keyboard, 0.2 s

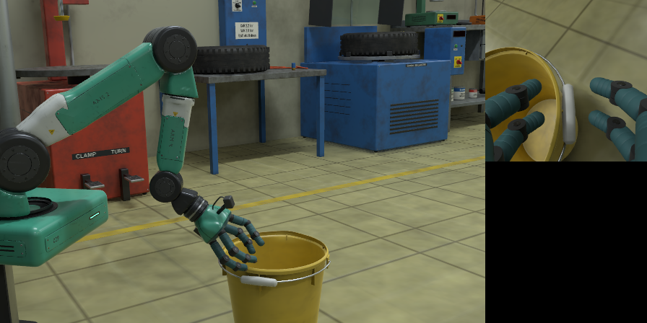R 5 480 1227, 74 67 -3, -30 29 -91, 45, tips 18 -30 147, 18 31 147, -18 31 147, -18 -31 147. Camera 794, -1 21 98, 100 3 0

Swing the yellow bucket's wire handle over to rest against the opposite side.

> d1 f30 w11
